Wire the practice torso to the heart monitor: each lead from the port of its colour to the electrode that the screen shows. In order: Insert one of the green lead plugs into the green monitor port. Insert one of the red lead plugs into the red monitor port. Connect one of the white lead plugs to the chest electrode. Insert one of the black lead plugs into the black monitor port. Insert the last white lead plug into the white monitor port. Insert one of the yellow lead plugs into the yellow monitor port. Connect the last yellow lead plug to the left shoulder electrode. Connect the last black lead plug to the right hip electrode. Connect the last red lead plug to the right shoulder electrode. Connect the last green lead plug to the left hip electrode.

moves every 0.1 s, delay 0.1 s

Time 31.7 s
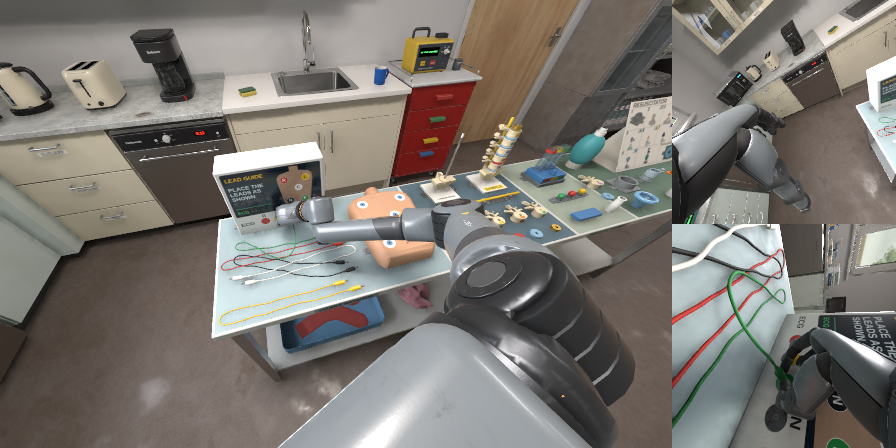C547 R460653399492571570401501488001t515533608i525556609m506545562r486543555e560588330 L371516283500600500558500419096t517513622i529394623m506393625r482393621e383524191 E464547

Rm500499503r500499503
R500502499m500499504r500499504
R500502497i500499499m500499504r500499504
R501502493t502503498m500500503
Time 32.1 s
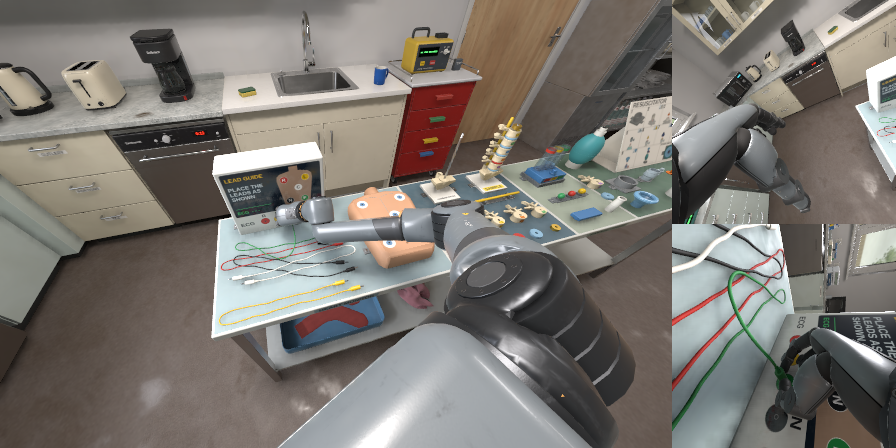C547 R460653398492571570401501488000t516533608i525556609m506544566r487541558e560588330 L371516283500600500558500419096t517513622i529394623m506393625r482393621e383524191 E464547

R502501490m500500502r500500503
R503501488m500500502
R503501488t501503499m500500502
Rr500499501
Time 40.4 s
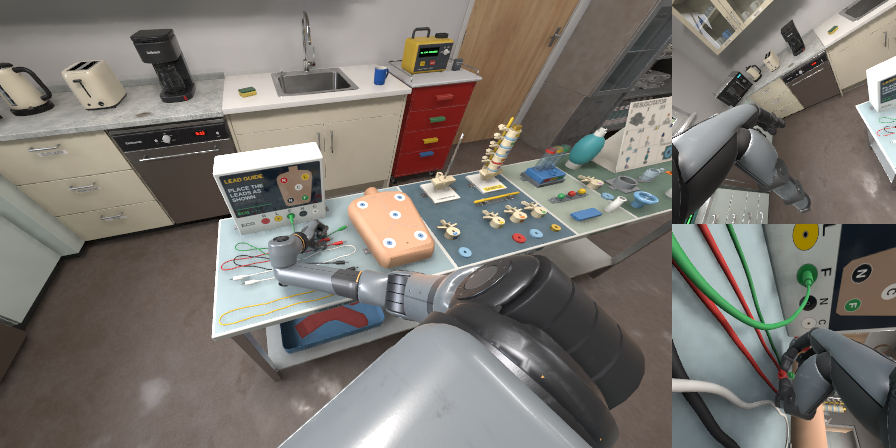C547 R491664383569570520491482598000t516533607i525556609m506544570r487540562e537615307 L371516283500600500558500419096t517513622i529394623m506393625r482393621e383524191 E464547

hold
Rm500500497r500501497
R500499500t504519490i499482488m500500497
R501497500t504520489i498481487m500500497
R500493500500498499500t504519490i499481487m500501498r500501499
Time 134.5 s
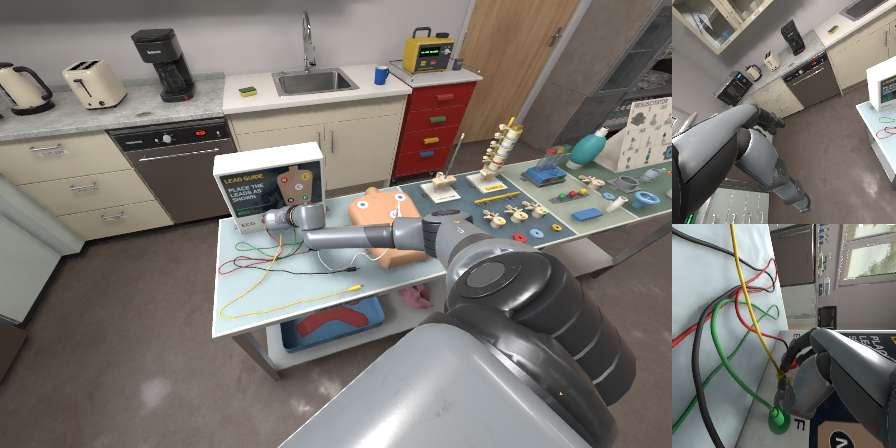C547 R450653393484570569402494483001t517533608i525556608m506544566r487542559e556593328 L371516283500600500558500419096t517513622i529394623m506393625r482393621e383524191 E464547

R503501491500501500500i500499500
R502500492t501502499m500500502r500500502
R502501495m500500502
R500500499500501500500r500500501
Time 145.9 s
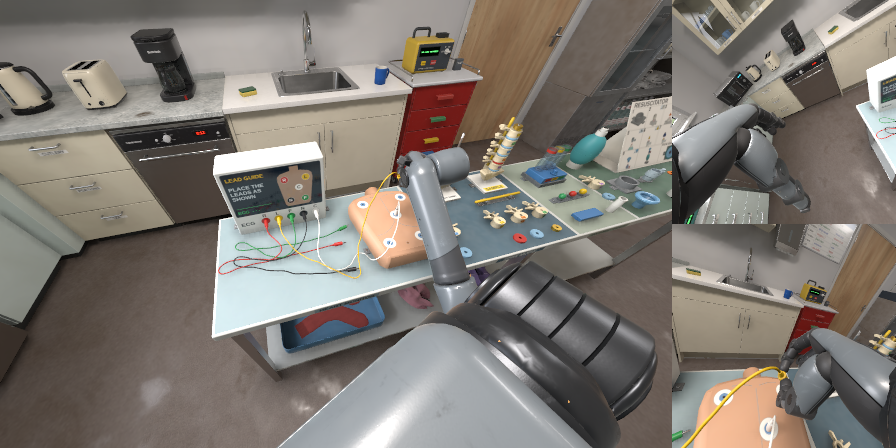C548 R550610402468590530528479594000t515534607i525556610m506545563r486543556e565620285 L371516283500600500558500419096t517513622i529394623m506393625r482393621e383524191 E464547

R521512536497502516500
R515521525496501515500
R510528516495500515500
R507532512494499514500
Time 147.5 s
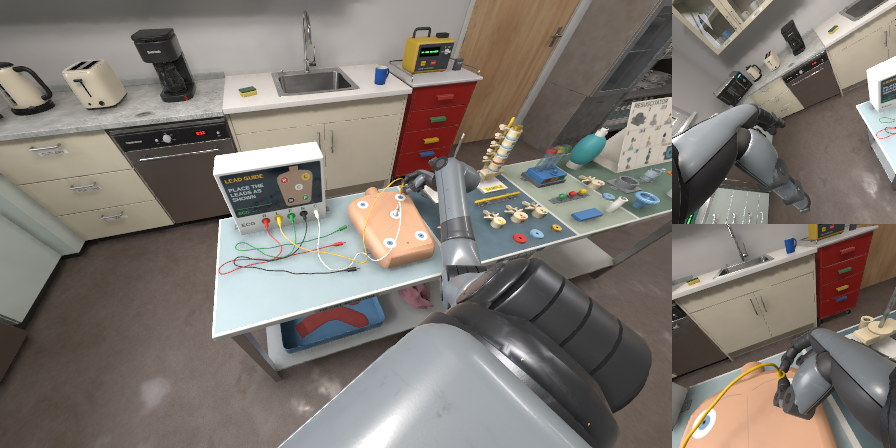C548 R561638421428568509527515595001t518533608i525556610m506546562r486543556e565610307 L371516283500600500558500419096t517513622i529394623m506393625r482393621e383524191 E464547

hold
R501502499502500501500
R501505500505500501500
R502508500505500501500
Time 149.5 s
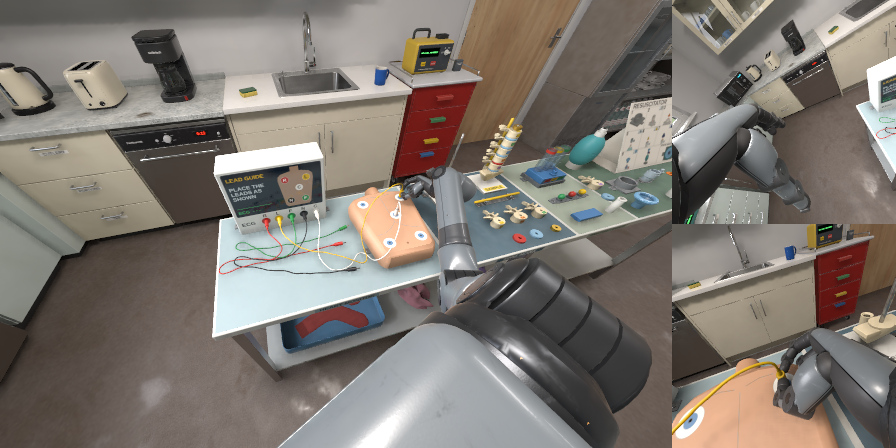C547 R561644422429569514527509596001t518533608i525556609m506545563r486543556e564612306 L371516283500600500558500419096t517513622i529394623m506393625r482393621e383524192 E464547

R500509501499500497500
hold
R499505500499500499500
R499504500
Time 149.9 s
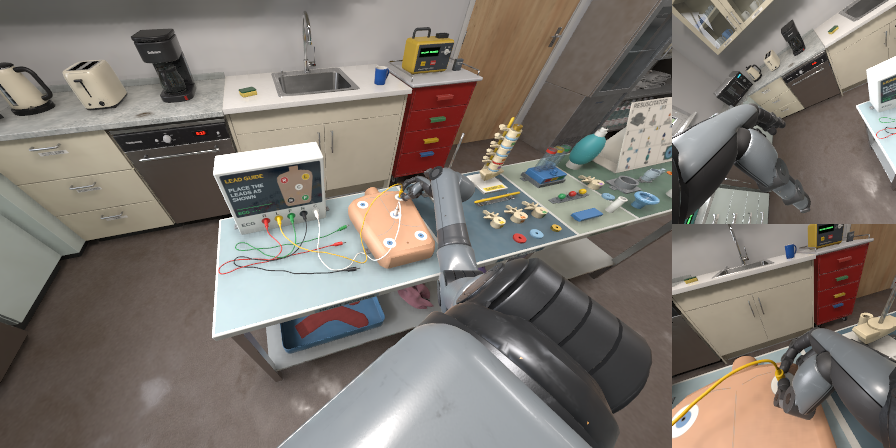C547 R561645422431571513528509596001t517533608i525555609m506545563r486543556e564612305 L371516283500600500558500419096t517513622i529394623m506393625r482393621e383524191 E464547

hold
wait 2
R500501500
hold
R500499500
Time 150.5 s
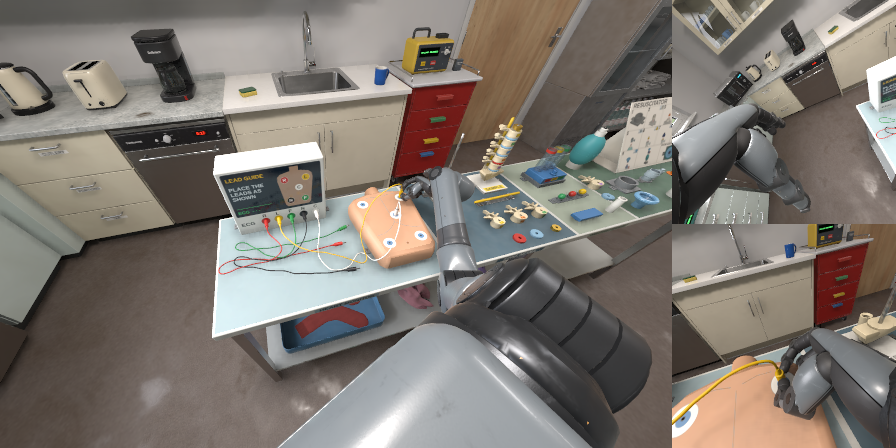C547 R561645422432572513528509596001t517533608i525555609m506545563r486543556e564612305 L371516283500600500558500419096t517513622i529394623m506393625r482393621e383524191 E464547

R500496500t503517491i499486490
R500495500t501506497i499495497
R500494500t500499500i500501500
R502493499t501498500
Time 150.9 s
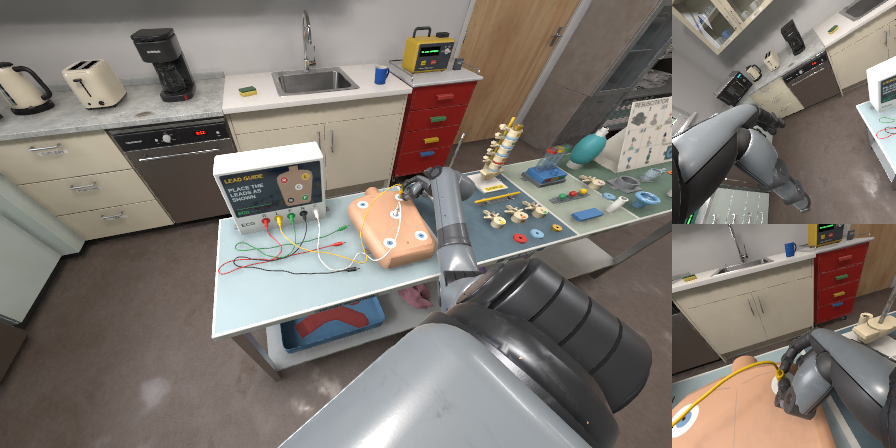C548 R561645421432572513528510596000t516533608i525555609m506545563r486543556e564612304 L371516283500600500558500419096t517513622i529394623m506393625r482393621e383524191 E464547

R504491499t501497500i500502500
R504485496500500497500t500497500i500503500
R502476493500499494500t501495500i501508500m500499504r500499503
R496466490500498490500t501497500m500499507r500499505
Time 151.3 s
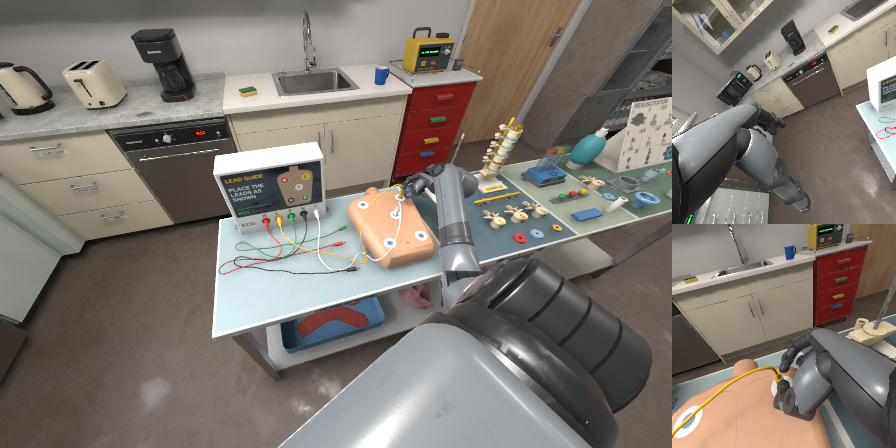C547 R563640421433573513528508596004t517530608i525557609m506545563r486543556e565612304 L371516283500600500558500419096t517513622i529394623m506393625r482393621e383524191 E464547

R491457487501497486500t500499500m500499508r500499505
R487455484501496484500t500501499m500500506r500499505
R485459481500496484500m500500504r500499505
R480472475500496484500m500500503r500499504
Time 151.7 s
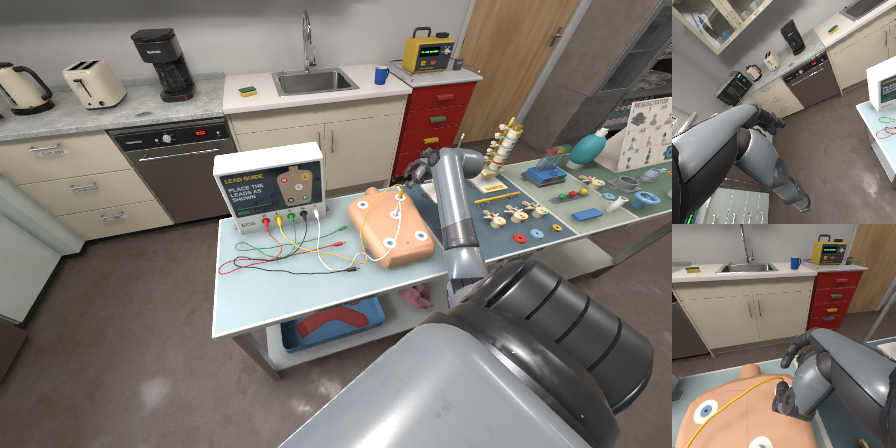C547 R560624415448584512526502597009t517528608i526564609m506543572r487542562e568613301 L371516283500600500558500419096t517513622i529394623m506393625r482393621e383524191 E464547

R474485468501495484500
R469497462501495485500
R467502458501495485500
R466504457501494485500
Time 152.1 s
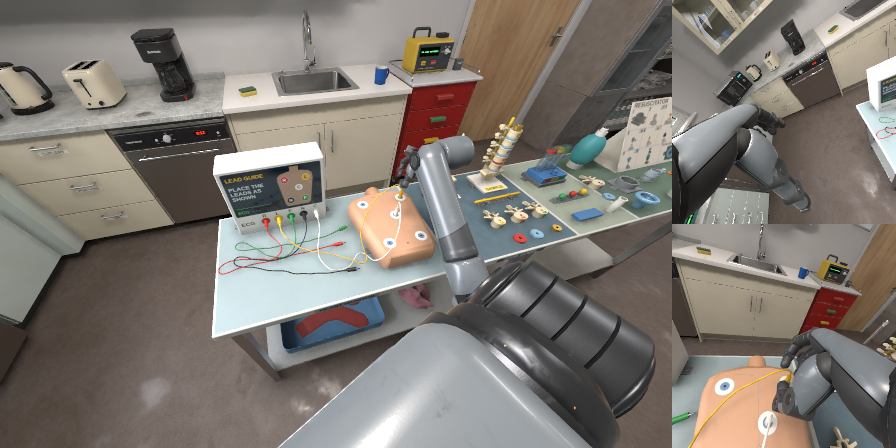C548 R550616402468594511520495598008t517528607i526564609m506543575r487541566e570615294 L371516283500600500558500419096t517513622i529394623m506393625r482393621e383524191 E464547

R466505457501493485500
R466506457501494485500
R465506457501494485500
R466506457501494485500
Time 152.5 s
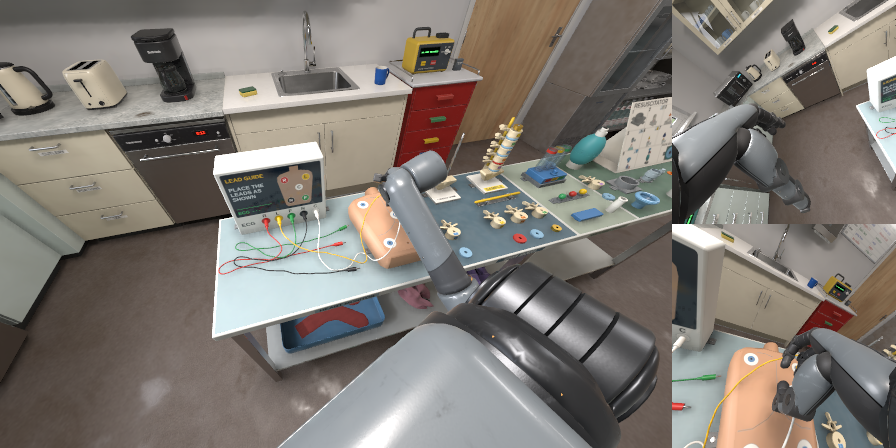C547 R537618384490599512510489599008t517528607i526564609m506543575r487541566e571618282 L371516283500600500558500419096t517513622i529394623m506393625r482393621e383524191 E464547

R465505457502494485500
R465505458502495486500e505499493
R467507460501496486500
R473513467501496486500
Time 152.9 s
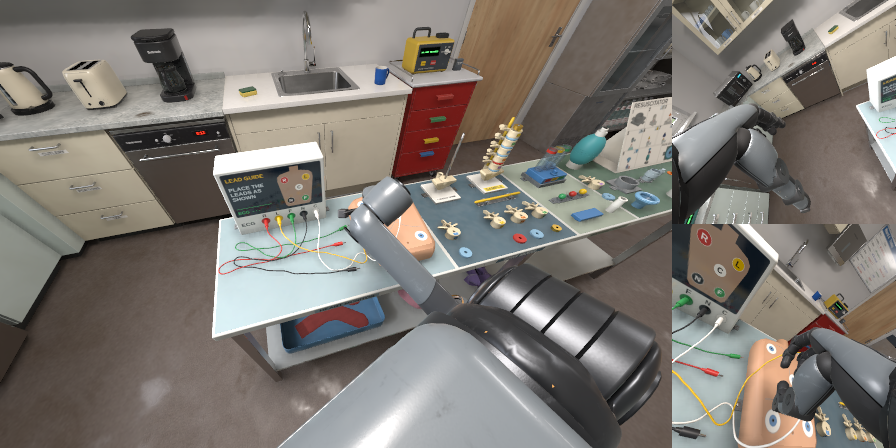C547 R523620366510598516500484599008t517528607i526564609m506543575r487541566e573619277 L371516283500600500558500419096t517513622i529394623m506393625r482393621e383524191 E464547

R480519476502497486500
R489526486502499486500
R494530494501500486500
R496532497501501486500
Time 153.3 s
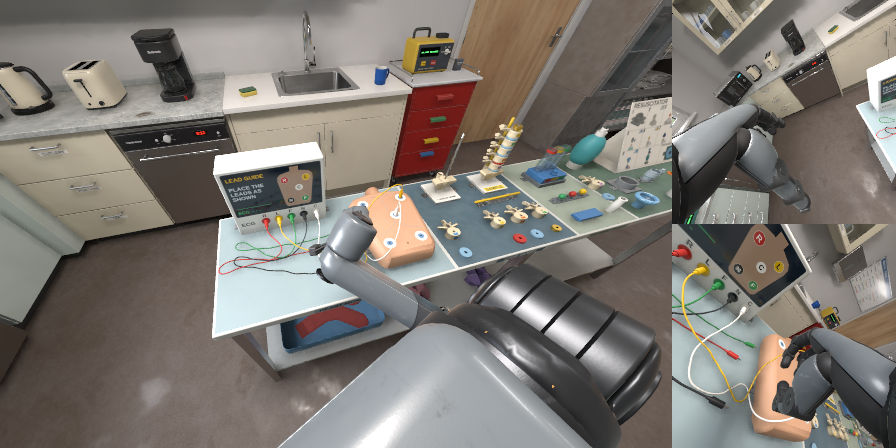C547 R515627355530593520493482598008t517528607i526564609m506543575r487541566e573619277 L371516283500600500558500419096t517513622i529394623m506393625r482393621e383524191 E464547

R497532498501502486500
R497532497501504486500e491503508
R497532497501505487500e487504509
R497532497500506487500e483505508
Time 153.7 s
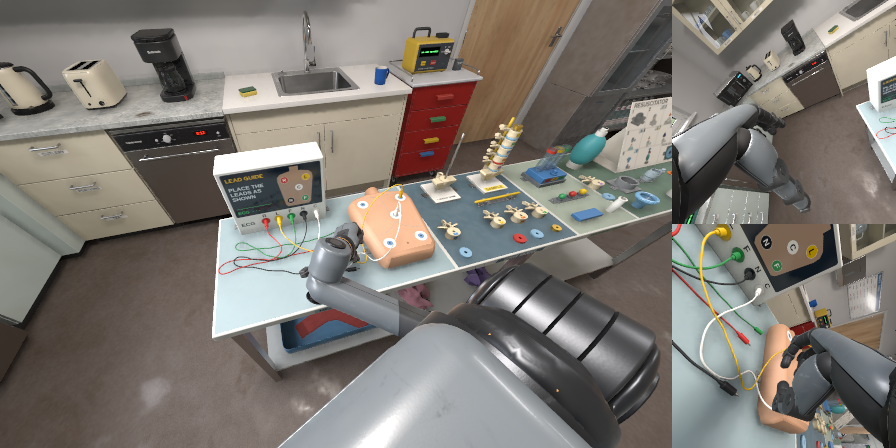C547 R514640354550585520493481598008t517528607i526564609m506543575r487541566e570619279 L371516283500600500558500419096t517513622i529394623m506393625r482393621e383524191 E464547

R497531498499506487500e479506506
R497529498499507488500e475508500
R497527498499507490500e473509494
R498518498499505494500
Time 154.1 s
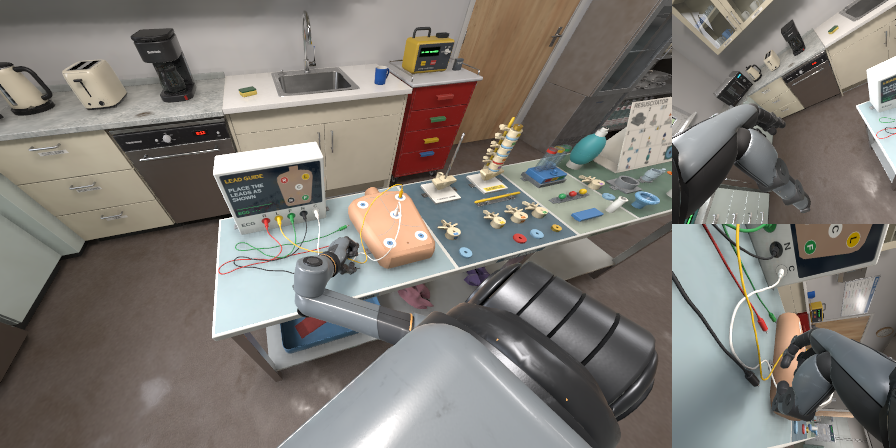C548 R513653352567573514499483598008t517528607i526564609m506543575r487541566e562622281 L371516283500600500558500419096t517513622i529394623m506393625r482393621e383524191 E464547

R499510499
R500505500
R501503500
R500501500500500500500
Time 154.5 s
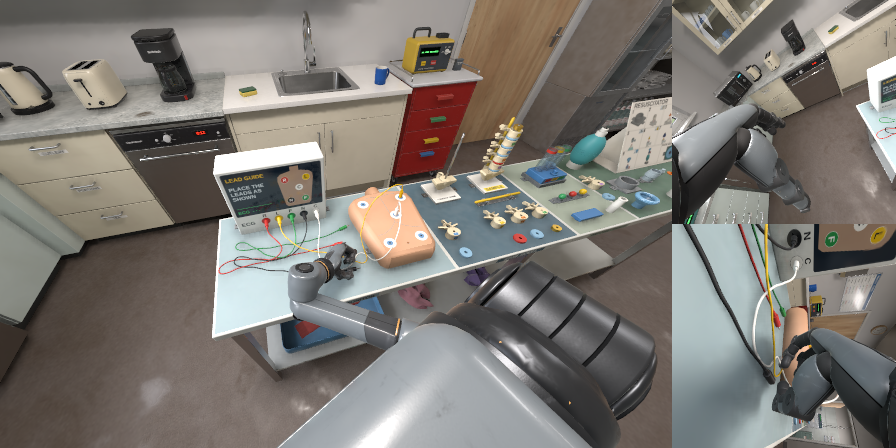C547 R513659352571569510502483599008t517528607i526564609m506543575r487541566e557624280 L371516283500600500558500419096t517513622i529394623m506393625r482393621e383524191 E464547

R500500500
hold
hold
R501505500
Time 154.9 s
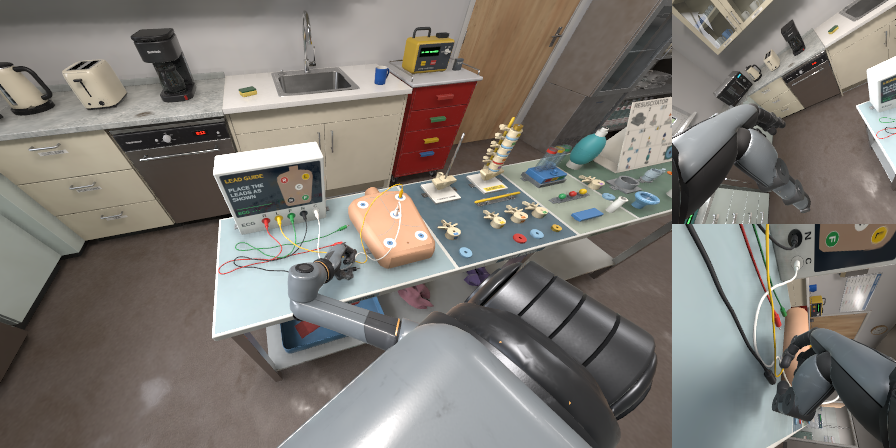C547 R513659352571569510502483599008t517528607i526564609m506543575r487541566e557624280 L371516283500600500558500419096t517513622i529394623m506393625r482393621e383524191 E464547

R501509500
R500510498
R500508497
R501504495
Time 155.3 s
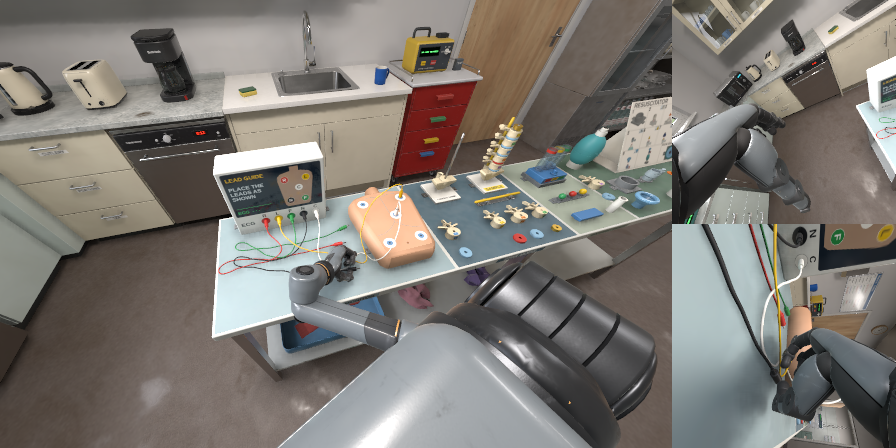C548 R513662352571569510502483599008t517528607i526564609m506543575r487541566e556624280 L371516283500600500558500419096t517513622i529394623m506393625r482393621e383524191 E464547

R501501493
R501500491
R501500492
R501500495
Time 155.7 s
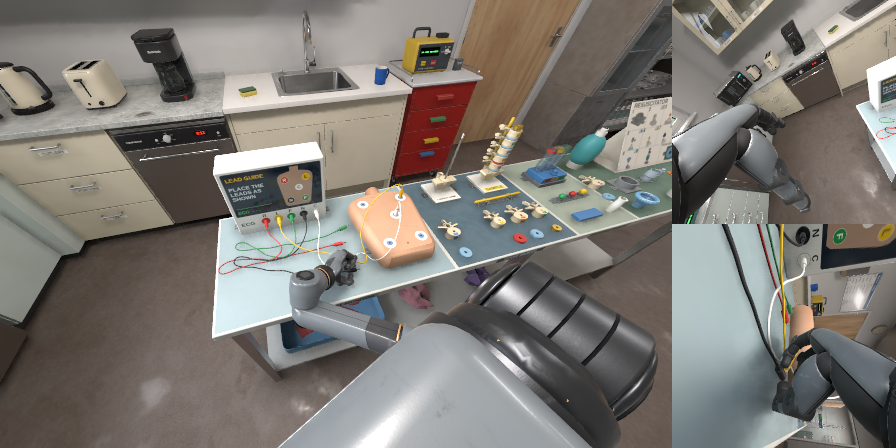C547 R514663349571569510502483599009t517528607i526564609m506543575r487541566e557624278 L371516283500600500558500419096t517513622i529394623m506393625r482393621e383524191 E464547

hold
hold
hold
R500501501500501500500
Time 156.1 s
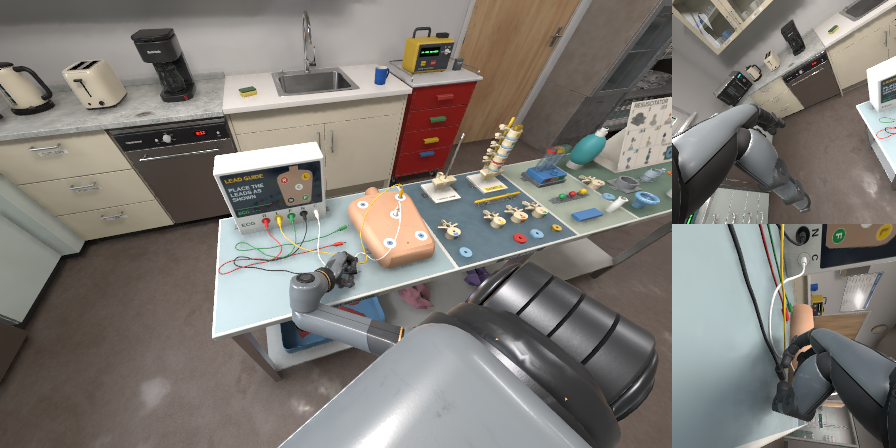C547 R514663348571569510502483599009t517528607i526564609m506543575r487541566e558624277 L371516283500600500558500419096t517513622i529394623m506393625r482393621e383524191 E464547

R500501502500503500500
R501502502500503500500
hold
R500502501
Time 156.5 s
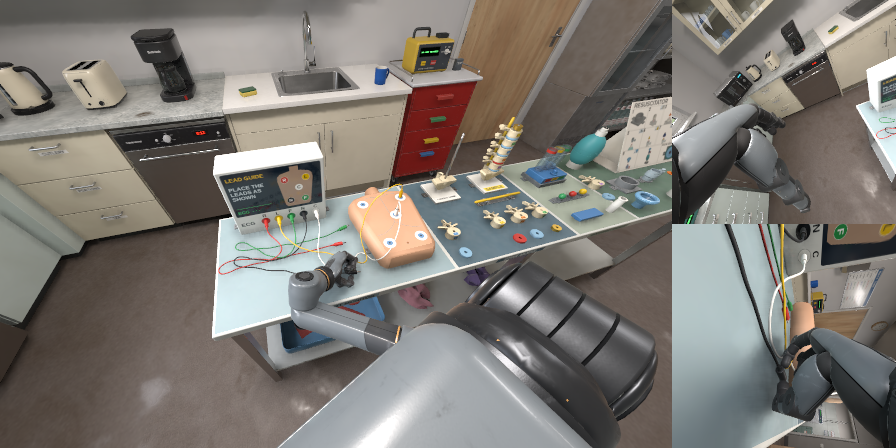C547 R514663348571570508505483598009t517528607i526564609m506543575r487541566e556624278 L371516283500600500558500419096t517513622i529394623m506393625r482393621e383524191 E464547

R500503500
Rt500504500i500494499
R500501500
hold
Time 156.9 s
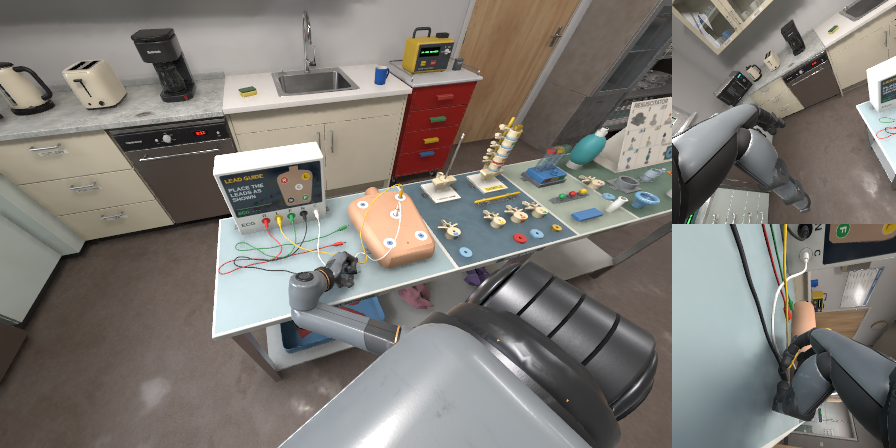C547 R514664348572569508505483598007t517529607i525563609m506543575r487541566e556624278 L371516283500600500558500419096t517513622i529394623m506393625r482393621e383524191 E464547

Rt500502500i500495500
hold
Rt500499500i500500501
R501502499t501504498i500495498m500500499
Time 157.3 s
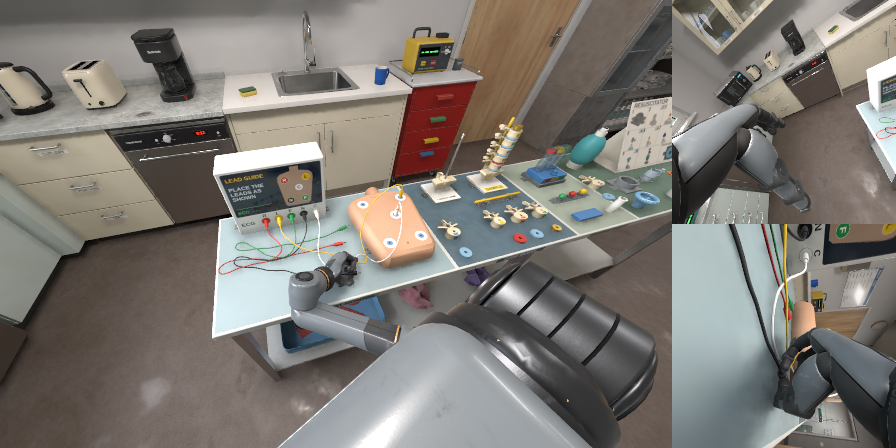C547 R514664349571569508505483598001t517532608i525558609m506543575r487541566e556624278 L371516283500600500558500419096t517513622i529394623m506393625r482393621e383524191 E464547

Rt501510496i499490495m500500497r500500497
R501503500t502513494i499487493
Rt502513494m500500497r500500497
Rm500500497r500500497
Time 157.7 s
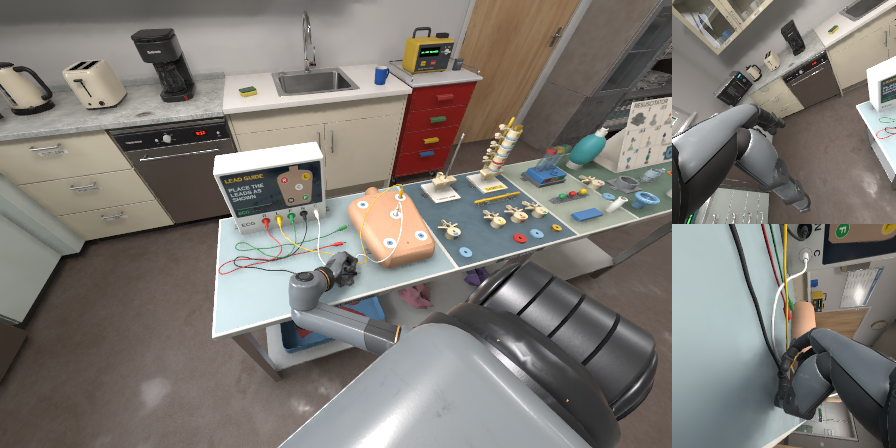C547 R514664349571570508505483598000t517533607i525557608m506543572r487541564e556624278 L371516283500600500558500419096t517513622i529394623m506393625r482393621e383524191 E464547

Ri499487492m500500497
Rm500500497r500500497
Rm500500497r500500497
hold
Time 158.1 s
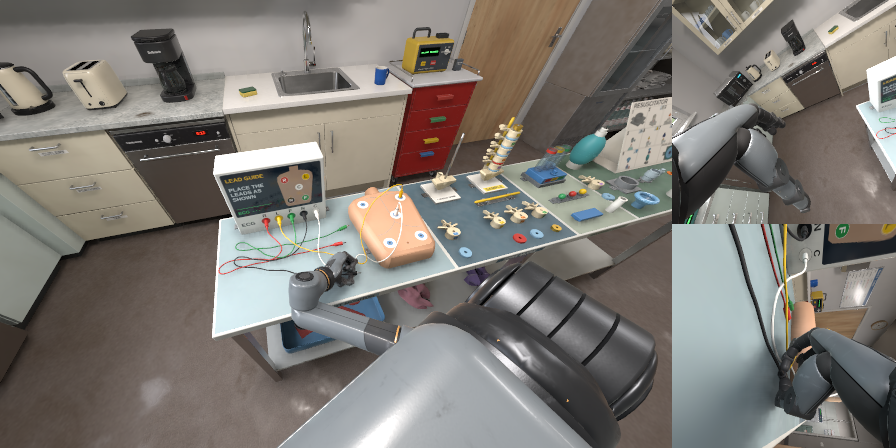C547 R514664349571570508505483598000t516534607i525557609m506543568r487541561e556624278 L371516283500600500558500419096t517513622i529394623m506393625r482393621e383524191 E464547

Rm500500497r500501498
hold
R500499500500500500500t504518491i499482489m500501498r500501499
R501497500t504520490i499481488r500501499e498501496
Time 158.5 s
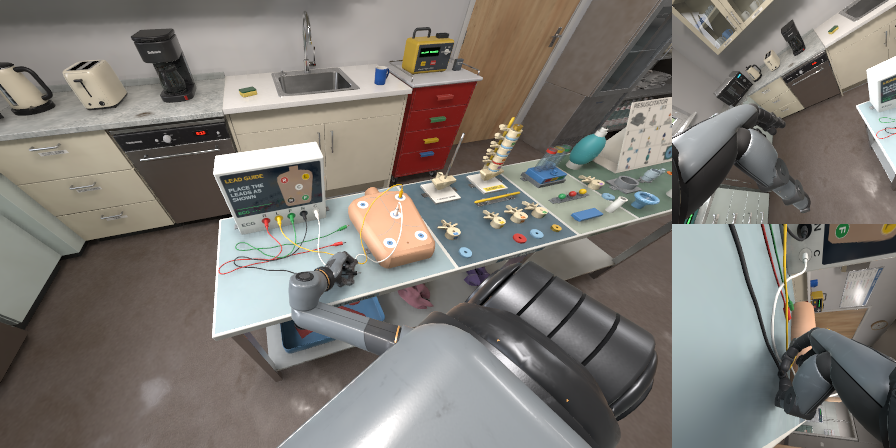C547 R514664349571570508505483598000t516534607i525557609m506544565r487542558e556624278 L371516283500600500558500419096t517513622i529394623m506393625r482393621e383524191 E464547

R502491500502499502500t504518491m500501499r500501499e502501489
R502483500507496507500t504514493i499485490m500501498r500501498e513499484
R503478500509494512500t503510496i499489493
R504477500508493515500t503510495
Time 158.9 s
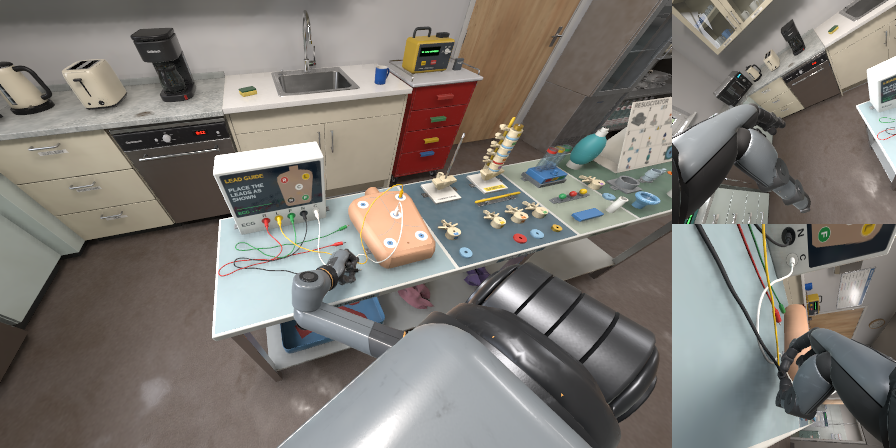C548 R514659349566574515503477597000t516534607i525557610m506545563r486543556e558624273 L371516283500600500558500419096t517513622i529394623m506393625r482393621e383524191 E464547

R505477501506494517500t503509496
R504476502504494517500t503510495m500500501r500500501
R504475502503495517500t503509496
R505473502502496518500
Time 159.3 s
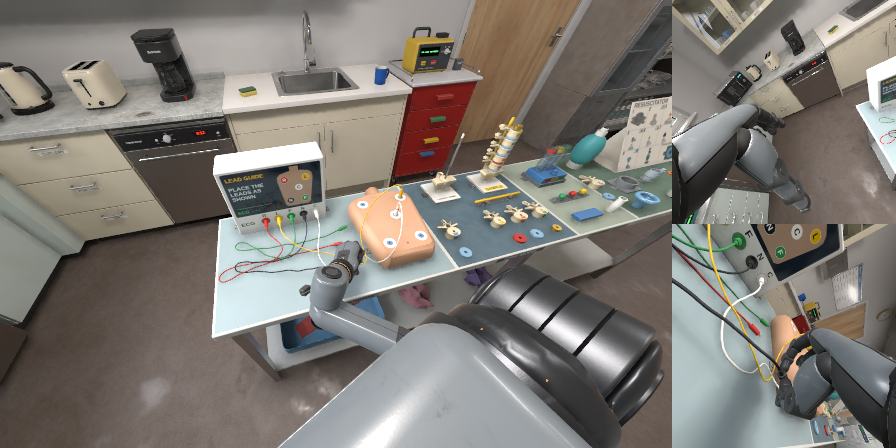C548 R515649350544586527501470595000t516534607i525556610m506545563r486543556e570621267 L371516283500600500558500419096t517513622i529394623m506393625r482393621e383524191 E464547

R505473502500496518500
R506472502498497518500
R508473504496499518500e512493491
R510476507495500517500
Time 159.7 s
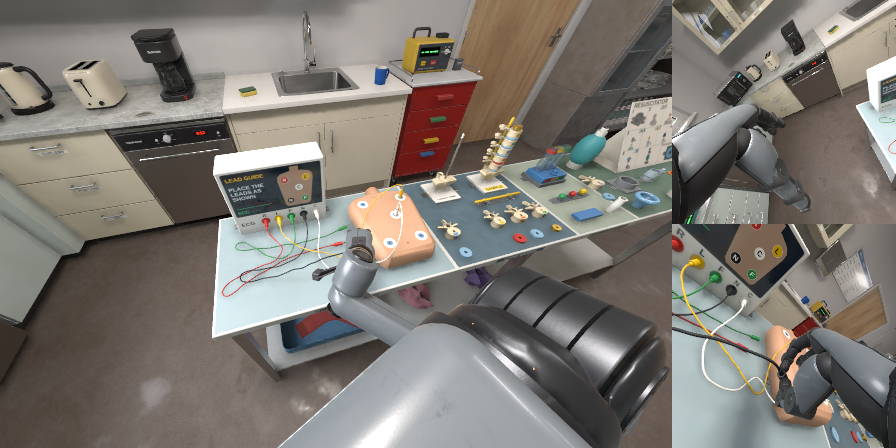C547 R516638351517595527504472596000t516534607i525556610m506545563r486543556e577617262 L371516283500600500558500419096t517513622i529394623m506393625r482393621e383524191 E464547

R513479511494502516500
R517482513493503516500
R520484515492503516500
R521485516491504516500
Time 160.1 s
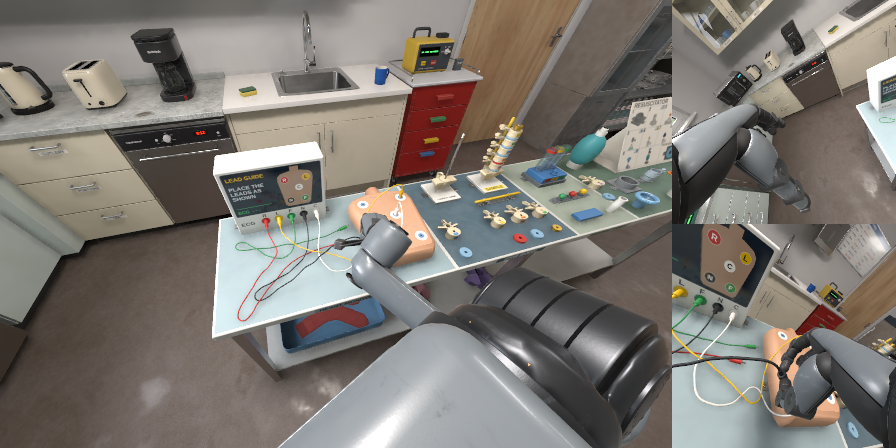C548 R522629355494598517512483598000t516534607i525556610m506545563r486543556e579616259 L371516283500600500558500419096t517513622i529394623m506393625r482393621e383524191 E464547

R521485516491504516500t502511495
R520485516492503516500e497502508
R520486515493503517500t502510496i499490494e498501508
R520489514494502517500t503509496
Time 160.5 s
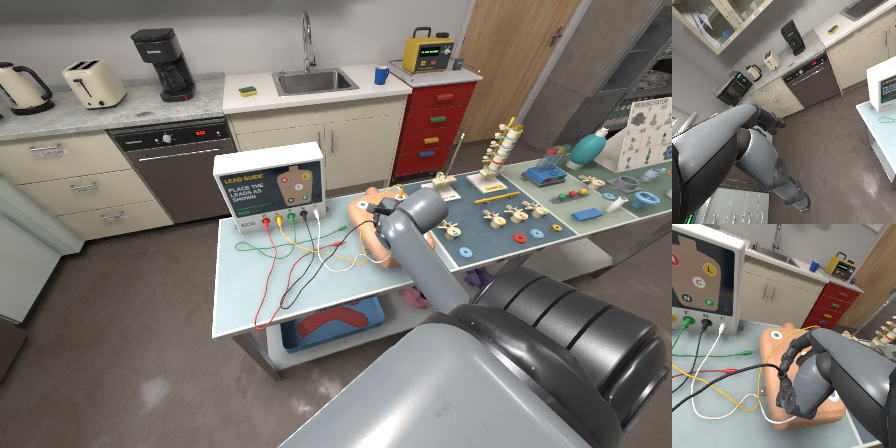C548 R530623362470595506519500598000t515534607i525556610m506545563r486543556e578617262 L371516283500600500558500419096t517513622i529394623m506393625r482393621e383524191 E464547

R518496511495501516500
R516505507497500516500
R514513504498499516500e499500487
R514516503499497516500e504497488
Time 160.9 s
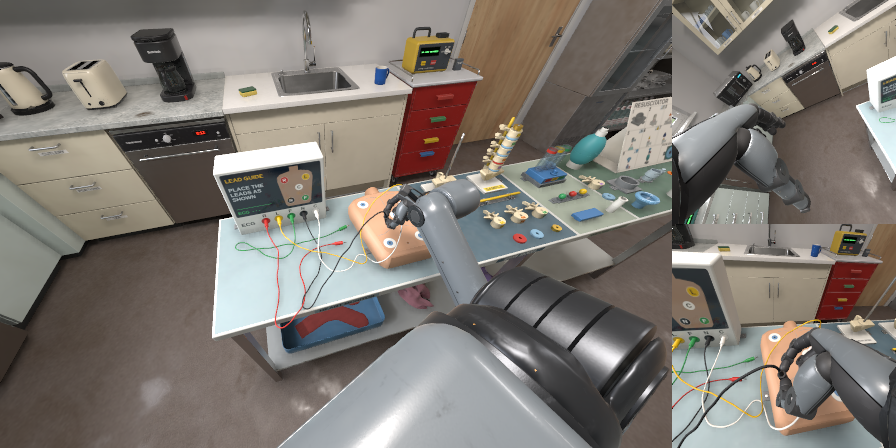C548 R536622365448585500518511598000t515534607i525556610m506545563r486543556e576618262 L371516283500600500558500419096t517513622i529394623m506393625r482393621e383524191 E464547

R514518503500496515500
R513521502500495513500t503510495i499489493
R510523501500496510500t504513494i499487491
R508524500500498507500t504515493i499484490
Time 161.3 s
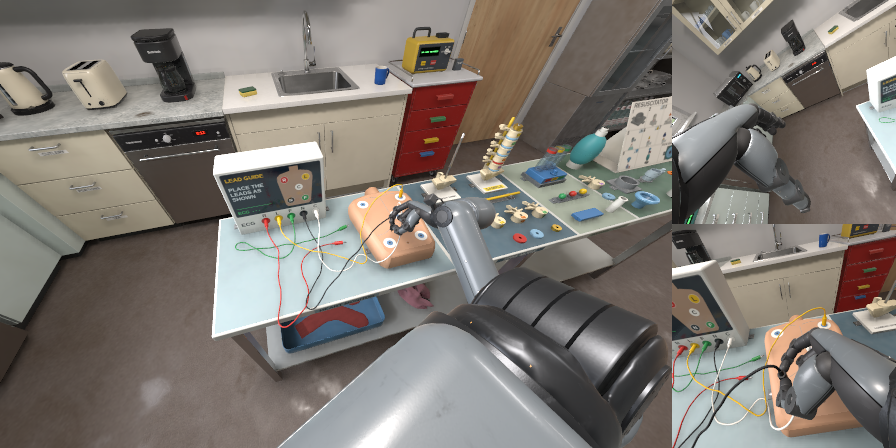C547 R541630366432573495509515598000t515534607i525556610m506545563r486543556e577617258 L371516283500600500558500419096t517513622i529394623m506393625r482393621e383524191 E464547

R505520500500500504500t505517491i499482488
R503514500t505519490i498481486
R500508500
R500504500t505515493i499485490m500500499r500500499
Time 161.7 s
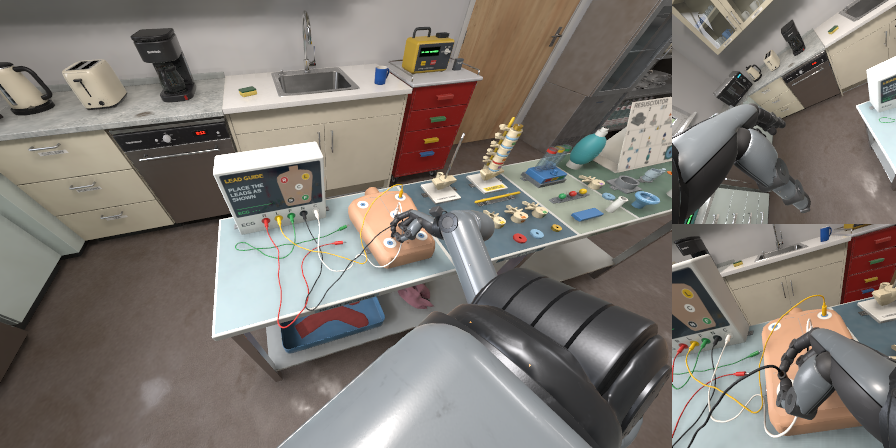C547 R543638366428569495508515599000t514534607i525556610m506545563r486543556e576617256 L371516283500600500558500419096t517513622i529394623m506393625r482393621e383524191 E464547

R500502500t504510496i499488493
hold
hold
Rt504511495m500500501r500500501
